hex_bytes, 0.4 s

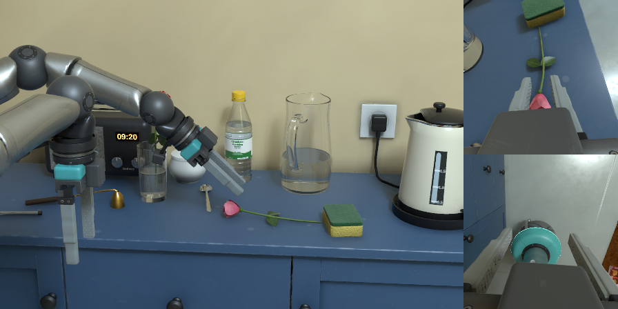R -233 493 1008, 0 100 0, -8 0 -100, 80. L 13 540 1371, 70 71 2, -12 14 -98, 26. Camera 620, 0 33 95, 100 0 0

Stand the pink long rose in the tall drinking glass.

8008008008008008000007D97F48858008027F4B52
